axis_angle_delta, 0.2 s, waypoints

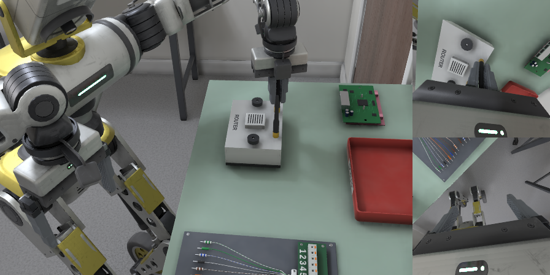R 301 -221 213, 0 0 -100, 0 -100 0, 110. L 357 299 101, 0 0 -100, 76 65 0, 11. Base. Camera 733 -459 725, -46 60 -66, 82 56 -7

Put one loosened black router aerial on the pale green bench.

right position: -0.1 -0.1 0.0
left position: 0.0 0.0 -0.1; rotation: 0.00 0.00 1.00 27.0; gripper: 0.8
base: 0.0 0.0 0.0
